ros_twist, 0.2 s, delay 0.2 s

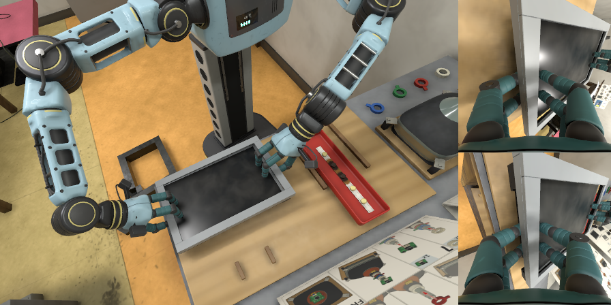R 375 -477 836, 12 65 -75, 13 74 66, 14, tips 19 -17 129, 19 13 128, -19 13 128, -19 -17 130. L 420 -217 835, -12 -64 -76, -14 -75 65, 13, tips 19 14 128, 19 -16 129, -19 -16 129, -19 13 127. Base. Camera 655 -426 1423, -49 23 -84, 57 82 -10

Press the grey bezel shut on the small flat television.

right_twist: {linear: {x: 0.000, y: 0.000, z: 0.000}, angular: {x: 0.00, y: 0.00, z: 0.00}}
right_gripper: {position: 0.000}
right_thumb: {thumb_x: 0.000, thumb_y: 0.000, thumb_z: 0.000}
right_index: {index_x: 0.000, index_y: 0.000, index_z: 0.000}
right_middle: {middle_x: 0.000, middle_y: 0.000, middle_z: 0.000}
right_ring: {ring_x: 0.000, ring_y: 0.000, ring_z: 0.000}
left_twist: {linear: {x: 0.000, y: 0.000, z: 0.000}, angular: {x: 0.00, y: 0.00, z: 0.00}}
left_gripper: {position: 0.000}
left_thumb: {thumb_x: 0.000, thumb_y: 0.000, thumb_z: 0.000}
left_index: {index_x: 0.000, index_y: 0.000, index_z: 0.000}
left_middle: {middle_x: 0.000, middle_y: 0.000, middle_z: 0.000}
left_ring: {ring_x: 0.000, ring_y: 0.000, ring_z: 0.000}
cmd_vel: {linear: {x: 0.000, y: 0.000}, angular: {z: 0.00}}
